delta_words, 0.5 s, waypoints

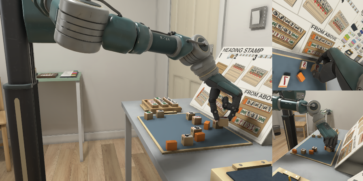R 265 205 617, -1 100 1, 99 1 -14, 10, tips 15 29 124, 16 64 125, 7 43 68, -10 40 60, -21 40 54. Base. Camera 263, 0 20 98, 100 0 0

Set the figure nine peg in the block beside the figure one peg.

R left 31 up 26 away 47 ccw 1 close 10t502521493i502481492m500500496r500501497l500501497 B500499500
